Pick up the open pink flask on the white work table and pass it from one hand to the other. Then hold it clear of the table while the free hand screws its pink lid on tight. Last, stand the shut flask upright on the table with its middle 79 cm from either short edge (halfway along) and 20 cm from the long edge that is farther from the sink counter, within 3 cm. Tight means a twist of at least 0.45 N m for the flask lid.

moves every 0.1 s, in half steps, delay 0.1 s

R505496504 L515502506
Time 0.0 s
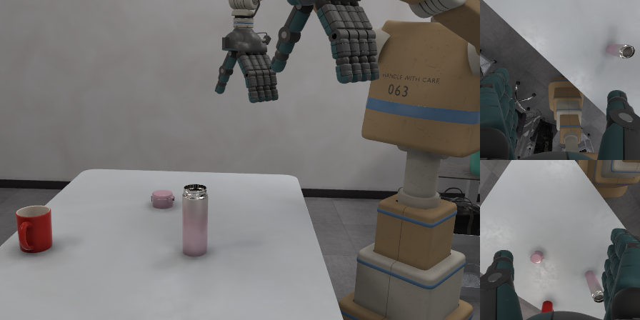C515 R502550632499600500569500428156t500404681i543593684m514593684r486593684l457593684e547450696 L538518492500600500430501571156t500597680i543407683m514407683r486407683l457407683e606480533

R506496502
R509500495494502498500
R516502481487504495500
R521506468478506491500
R526506452470510488500
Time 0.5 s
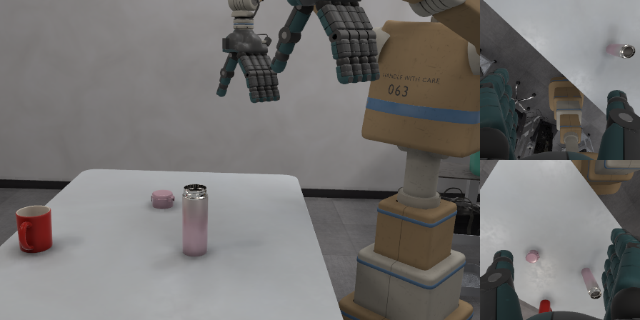C515 R504551629502600493568493427156t500404681i543593684m514593684r486593684l457593684e547451697 L538518492501600500430501571156t500597680i543407683m514407683r486407683l457407683e606480533

R529502438463514485500
R531496426455518482500
R529486417449524477500 Le498510499
R524472413444528473500
R518460410439534469500
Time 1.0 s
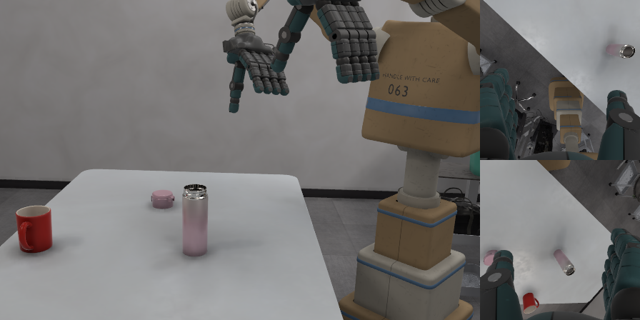C515 R510551607513588454550454427156t500404681i543593684m514593684r486593684l457593684e542460705 L538518492501600499430501571156t500597680i543407683m514407683r486407683l457407683e606480533

R506446414438540467500
R491436425438546462500
R474432440439550459500e475596542
R459434458443554454500e479598537
R445444476449556450500e481606538
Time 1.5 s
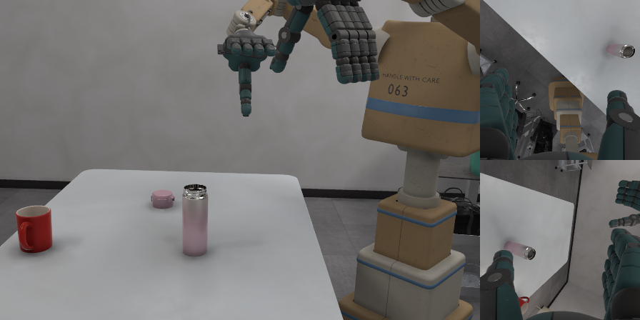C515 R505536584505544410499410456156t500404681i543593684m514593684r486593684l457593684e535479716 L538518492501600500430501571156t500597680i543407683m514407683r486407683l457407683e606480533

R438462493453556445500e485614533
R434482508459556441500
R438506521467554437500 L514500508
R447528526474550436500 Le497512497
R463550528483544435500
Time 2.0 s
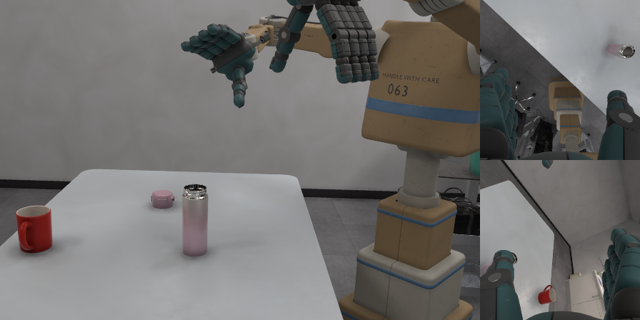C515 R486532583470515406440421506156t500404681i543593684m514593684r486593684l457593684e532507723 L538518492501600500430501571156t500597680i543407683m514407683r486407683l457407683e606479533

R480568529489538435500
R500578526494532435500
R513584527499526437500
R524590527503520439500
R531588525508516443500
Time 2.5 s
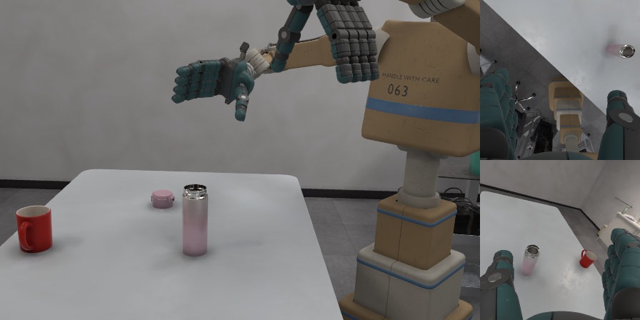C515 R483554589455532417412470536156t500404681i543593684m514593684r486593684l457593684e534532724 L538518492501600500430501571156t500597680i543407683m514407683r486407683l457407683e606480532

R536576523507512449500
R538562517507510455500
R535548514508506464500
R530534510506504474500
R522520509504502484500
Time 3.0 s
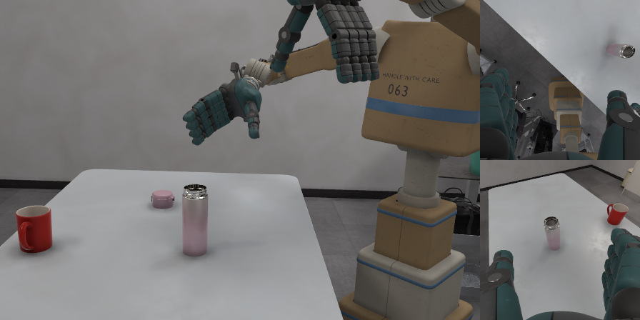C515 R492574594465554423411507545156t500404681i543593684m514593684r486593684l457593684e538542724 L538518492501600499430501571156t500597680i543407683m514407683r486407683l457407683e606480532

R513508505503500493500
hold
R503494503
R503494503
hold
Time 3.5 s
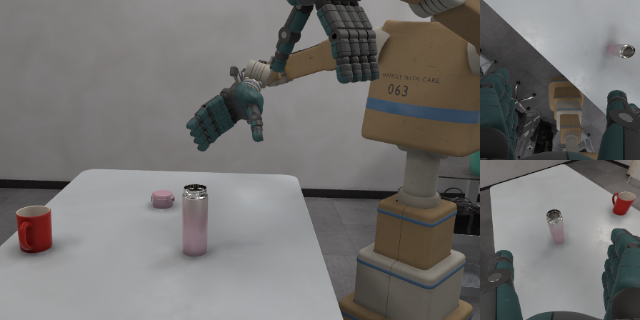C515 R494577595468556424412511546156t500404681i543593684m514593684r486593684l457593684e538543724 L538518492501600500430501571156t500597680i543407683m514407683r486407683l457407683e606480533

hold
hold
R505492504
R507490505
hold
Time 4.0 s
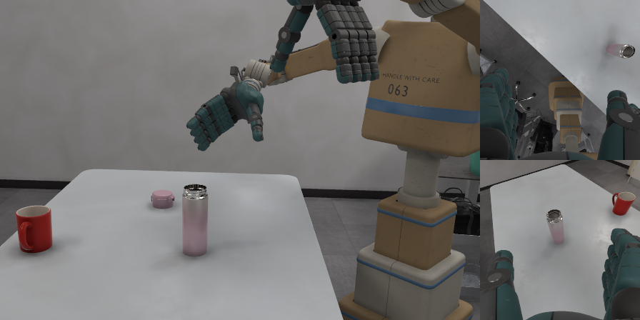C515 R494576595468556424412511546156t500404681i543593684m514593684r486593684l457593684e538542725 L538518492501600500430501571156t500597680i543407683m514407683r486407683l457407683e606480533

hold
R500498494503500499500t500501500i500499500m500499500r500499500l500499500 L508502486497504507500t500499500i500501500m500501500r500501500l500501500e503526486
R498498484505500498500t500506500i500494500m500494500r500494500l500494500 L500506461495508517500t500493500i500507500m500507500r500507500l500507500
R494498472510500497500t500511500i500488500m500488500r500488500l500488500 L489514435492514527500t500488500i500512500m500512500r500512500l500512500
R492500465512498498500t500511500i500489500m500489500r500489500l500489500 L477516422489518534500t500489500i500512500m500512500r500512500l500512500
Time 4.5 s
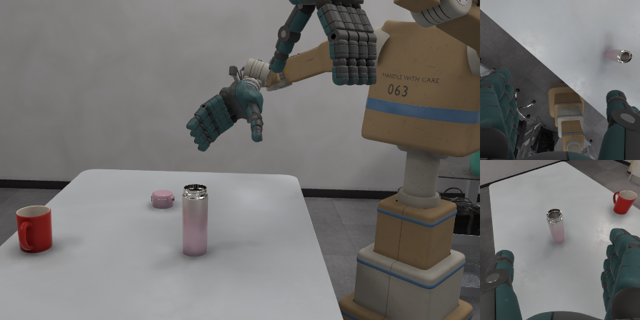C515 R494577593469559426412511546156t500407681i543589684m514589684r486589684l457589684e537547722 L536519486492600497433497574156t500593681i543411684m514411684r486411684l457411684e607485528

R491502462512498498500t500510499i500489500m500489500r500489500l500489500 L460520426488522541500t500490500i500511500m500511500r500511500l500511500
R492500465512498498500t500509499i500489500m500489500r500489500l500489500 L444520441486524546500t500490500i500511500m500511500r500511500l500511500
R492500467513498499500t500510499i500489499m500489499r500489499l500489499 L429522467485524550500t500490500i500511500m500511500r500511500l500511500
R491500464513500499500t500510499i500490499m500490499r500490499l500490499 L419522492485524550500t500490499i500511500m500511500r500511500l500511500
R491502462512500498500t500511500i500490500m500490500r500490500l500490500 L418520517485526550500t500491499i500509500m500509500r500509500l500509500
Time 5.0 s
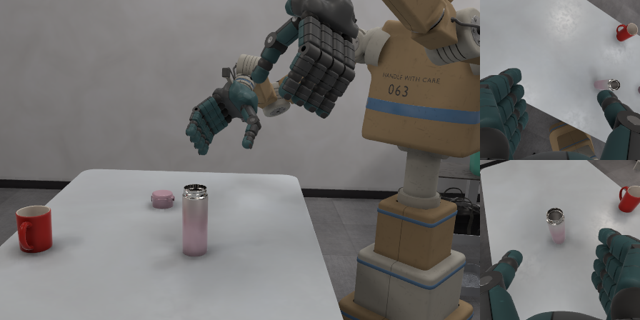C515 R490578583472568432411508545122t500423681i543571684m514571684r486571684l457571684e534566701 L519525470453588491455485588122t500577681i543429684m514429684r486429684l457429684e612504516

R491502464512498498500t500510500i500495500m500495500r500495500l500495500 L428516536485526550500t500491499i500504500m500504500r500504500l500504500
R491500464512498498500t500504500i500496500m500496500r500496500l500496500 L450518551485524550500t500497500i500503500m500503500r500503500l500503500
R493500463512498498500t500504500 L470526559486526552500t500496500
R493500463513500499500t500502500 L498548559487526549500t500498500i500501500m500501500r500501500l500501500
R491500462513500499500t500508500i500496500m500496500r500496500l500496500 L520570558489524545500t500491500i500503500m500503500r500503500l500503500
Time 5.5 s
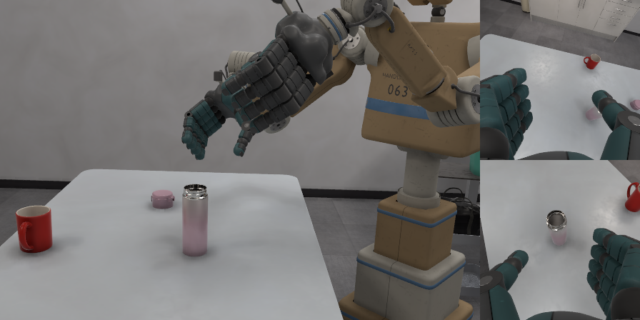C515 R487580572475576440410506544106t500432681i543563683m514563683r486563683l457563683e532575677 L503532481418557497486485598107t500569681i543436684m514436684r486436684l457436684e617537516

R491500462512500498500t500500499i500499500m500499500r500499500l500499500 L534580550490518537500t500499500i500500499m500500499r500500499l500500499
R489502463512500498500t500506500i500497500m500497500r500497500l500497500 L539586543493516529500t500493500i500503500m500503500r500503500l500503500
R489502463512498498500t500499500i500501500m500501500r500501500l500501500 L538588539494514526500t500501500i500499500m500499500r500499500l500499500
R491502464512498498500 L539592533496512522500
R491502464512500498500t500499500 L538590528497510518500i500499500m500499500r500499500l500499500
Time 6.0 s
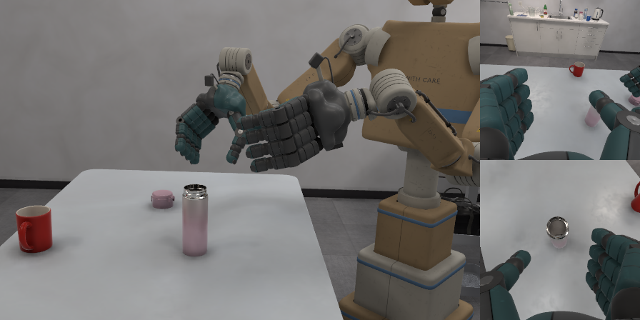C515 R484582562479583449410504543100t500435680i543561683m514561683r486561683l457561683e531575655 L512555493405531506504493600101t500564681i543437684m514437684r486437684l457437684e635573526

R491500462513500499500 L539590526496510516500
R491500462513498499500 L537590526497510514500
R492500465512498498500 L536588523497508514500
R493502469509500499500 L532578521497506512500
R495500474506500500500 L528564517499506508500
